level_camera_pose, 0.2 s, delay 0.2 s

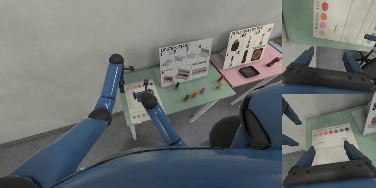R 5 679 419, -17 71 69, 97 0 24, 94. L -138 684 478, -3 100 -4, 24 -4 -97, 94. Base. Camera 797, 0 86 51, 100 0 0
R501670355483571569597500524094 L465671369497600496524496403094 B500500500

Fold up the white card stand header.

R500684355 L465687369
